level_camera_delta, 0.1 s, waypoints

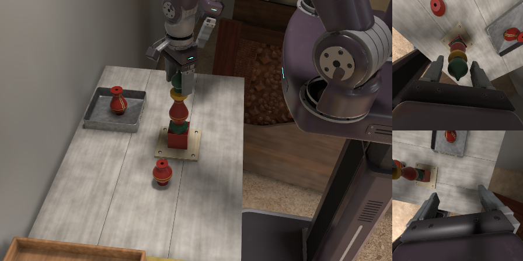R 20 625 1060, -33 94 -9, -27 -1 96, 93. L -22 650 849, 0 100 0, -58 0 82, 64. Base. Camera 889, 2 70 72, 100 -4 0

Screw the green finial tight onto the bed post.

R500500500500498500500 L500500501500499500507 B500500499
